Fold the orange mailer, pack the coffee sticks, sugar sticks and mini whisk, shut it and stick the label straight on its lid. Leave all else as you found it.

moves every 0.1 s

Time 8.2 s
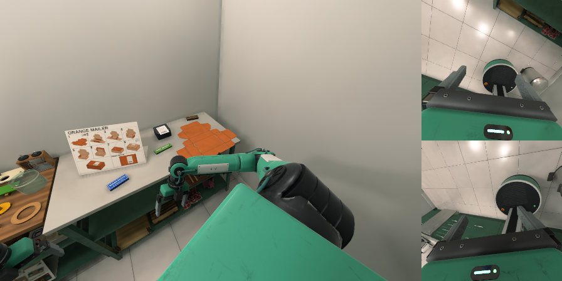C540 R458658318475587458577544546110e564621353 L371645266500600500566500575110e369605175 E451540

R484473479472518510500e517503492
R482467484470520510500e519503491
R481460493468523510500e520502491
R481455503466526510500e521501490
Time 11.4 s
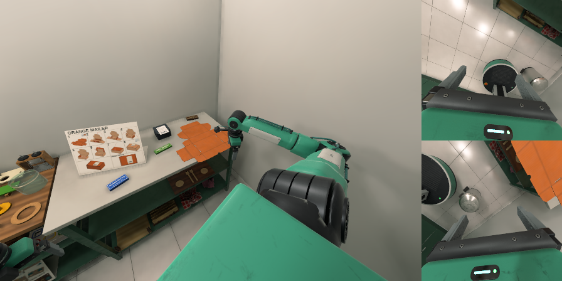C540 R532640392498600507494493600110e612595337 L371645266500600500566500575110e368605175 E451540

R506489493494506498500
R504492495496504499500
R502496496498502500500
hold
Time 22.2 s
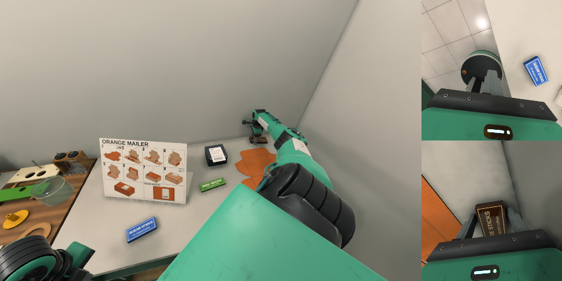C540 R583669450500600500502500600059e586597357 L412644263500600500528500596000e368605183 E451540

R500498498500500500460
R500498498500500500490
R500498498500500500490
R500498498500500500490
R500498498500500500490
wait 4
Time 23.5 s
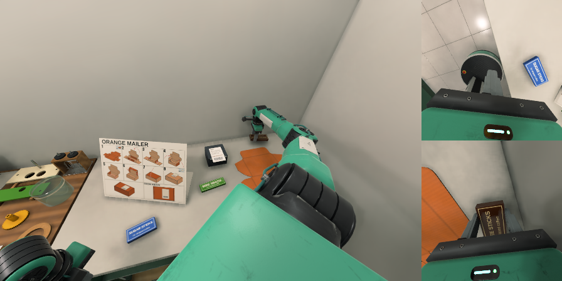C540 R581660446501600501502499600054e593593355 L412645263500600500528500596000e368605182 E451540

R482472470
R479482468e524489485
R479488468e519500484
R477489465e518502483
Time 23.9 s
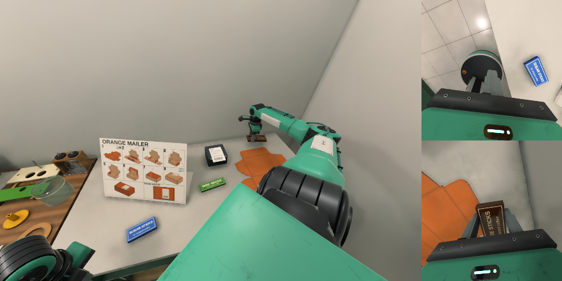C540 R571653434500600501502499600054e606586348 L412645263500600500528500596000e368605183 E451540

R472486458e518507479
R468482450e516513478 L500499498
R466481447e513515479
R465482448e508514484
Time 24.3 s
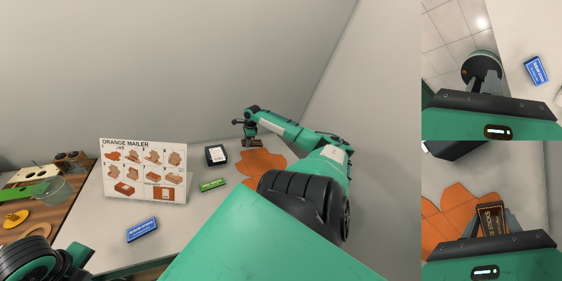C540 R556646413500600501501499600054e613591338 L412645263500600500528500596000e368605183 E451540

R464483449500500501500e506510487
R465484449e504506491
R465483448
R464485448
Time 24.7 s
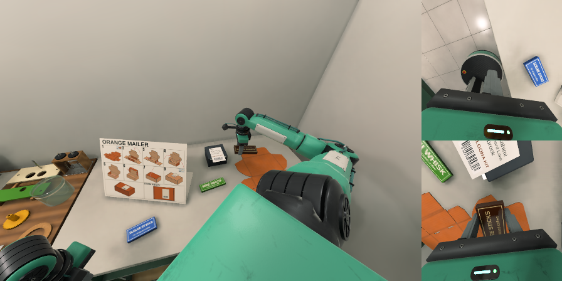C540 R541639391500600501501499600054e615595333 L412645263500600500528500596000e368606183 E451540

R463489447
R463495449
R462504449
R462511449
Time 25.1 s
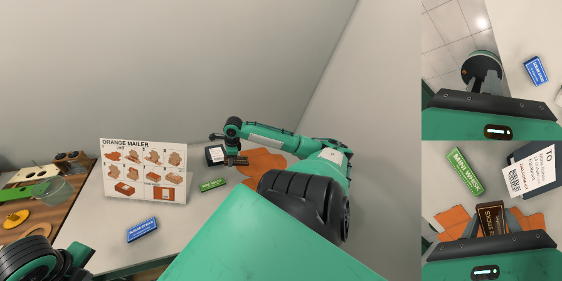C540 R525640369501600501501499600054e613594337 L412645263500600500528500596000e368606183 E451540

R462515449e484499520
R462516451e477509521
R463515453500500502500e471525515
R465514453e466540507
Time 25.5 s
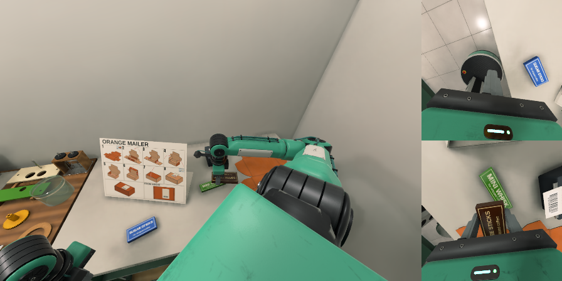C540 R509647348500600501501499600054e604598345 L412645263500600500528500596000e368606183 E451540

R463515451e459550503
R462515451e453545505
R462516450e450535508
R463516451499500501500e448528508
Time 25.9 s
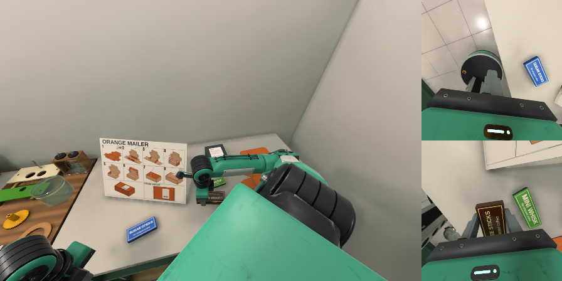C540 R493654327500600501501499600054e584617347 L412645263500600500528500596000e368606183 E451540

R464515452e447523508
R467514455e448519506
R476510467e460512504
R486506479e475509500
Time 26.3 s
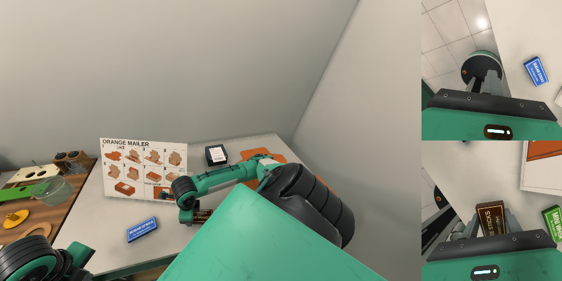C540 R480660311500600501501499600054e563625350 L413645263500600500528500596000e369605183 E451540

R495502490e489505498
hold
hold
hold
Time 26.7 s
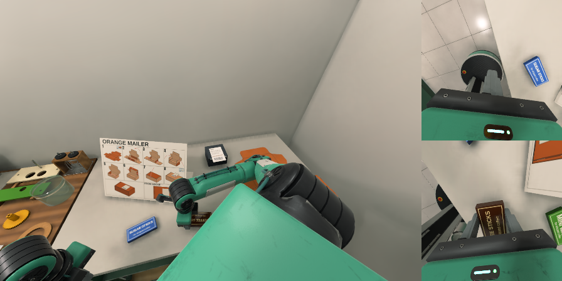C540 R479660309500600500501500600054e560626350 L412645263500600500528500596000e368605183 E451540

hold
R500499499
R501500500
hold
R501500500
hold
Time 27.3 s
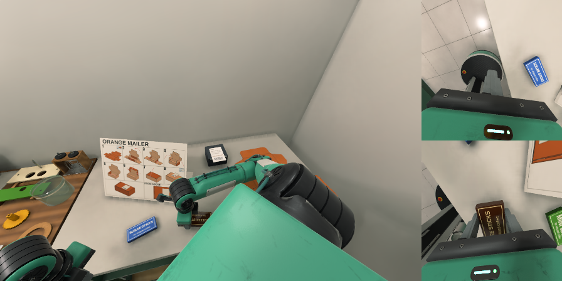C540 R479661309500600500501500600054e561626350 L413645263500600500528500596000e368605183 E451540

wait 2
R501502499
R501506499
R500511500
R500514500
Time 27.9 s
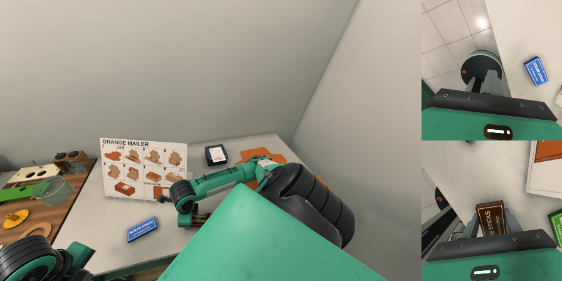C540 R479664310500600500501500600054e562626349 L412645263500600500528500596000e368605183 E451540

R501512499
R501509499
R501507499
R501505499500500500525
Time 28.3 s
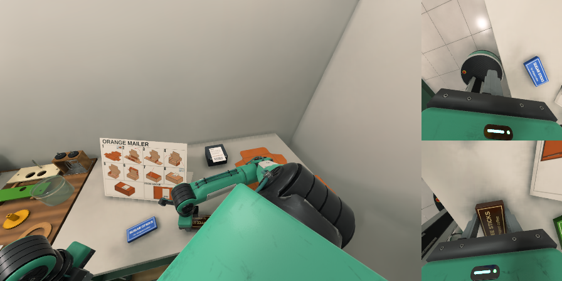C540 R479668310500600500501500600054e563627348 L412645263500600500528500596000e368605183 E451540

R500503499
hold
hold
hold
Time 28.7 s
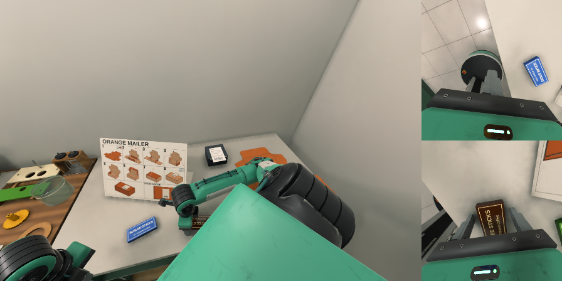C540 R479669309500600500501500600079e563627348 L412645263500600500528500596000e368606183 E451540

hold
R501494500
R501488500
R500479500
